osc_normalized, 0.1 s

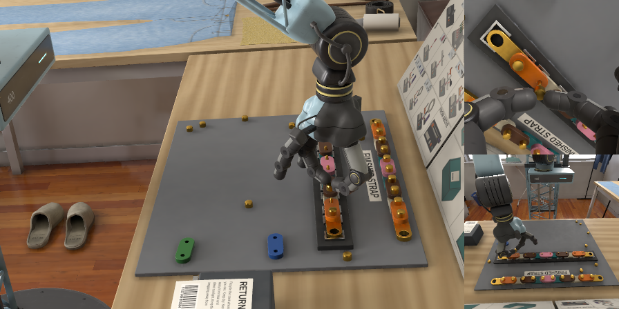R 755 -152 831, -5 5 -100, -71 70 7, 7, tips 0 -18 158, 30 96 176, 0 12 160, -30 95 176. Camera 714 -1305 1512, -10 88 -47, 99 6 -9

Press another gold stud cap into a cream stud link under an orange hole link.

[0.003, 0.002, -0.024, 0.000, 0.000, 0.000, 1.00, 0.000, 0.000, 0.000, 0.000, 0.000, 0.000, 0.000, 0.000, 0.000, 0.000, 0.000, 0.000]
